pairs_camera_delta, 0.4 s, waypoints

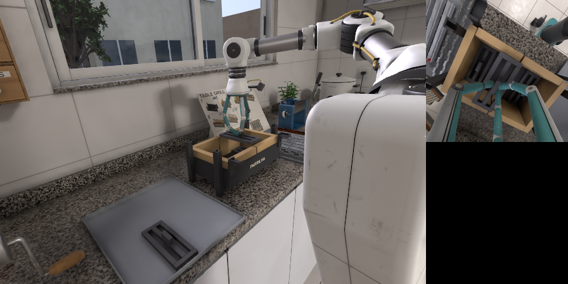R 97 -35 837, 6 93 36, -71 29 -64, 6, tips 0 -14 199, 4 6 197, -4 6 197. Base. Camera 421, -7 -93 -35

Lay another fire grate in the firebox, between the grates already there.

position x=+3 y=+38 z=+15 rotation rx=+0.1 ry=+0.0 rz=+0.0 grip=+5 thumb thumb_x=+0 thumb_y=+21 thumb_z=-8 index index_x=-17 index_y=-13 index_z=-9 middle middle_x=+17 middle_y=-13 middle_z=-9 | base forward=+0 left=+0 turn_left=+0.0
